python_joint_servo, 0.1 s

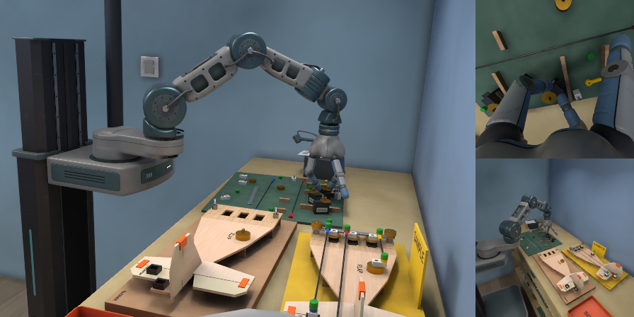R joints 7 -40 47 76 0 57 -7, 626 237 849, 0 0 -100, 78 63 0, 16, tips 0 -18 157, 118 0 143, 0 17 158, -119 0 143. Torso joints 575. Base. Camera 848 -1126 1254, -34 91 -24, 93 35 4
arm.servo_j([0.122, -0.691, 0.828, 1.326, -0.001, 0.988, -0.114])
arm.gripper.move(0.016)
arm.move_thumb(0.000, -0.018, 0.157)
arm.move_index(0.118, 0.000, 0.143)
arm.move_middle(0.000, 0.017, 0.158)
arm.move_ring(-0.119, 0.000, 0.143)
torso.move(0.575)
base.move(0.000, 0.000, 0.000)

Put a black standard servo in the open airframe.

arm.gripper.move(0.001)
arm.move_thumb(0.000, -0.013, 0.156)
arm.move_index(0.112, 0.000, 0.147)
arm.move_middle(0.000, 0.011, 0.155)
arm.move_ring(-0.116, 0.000, 0.144)
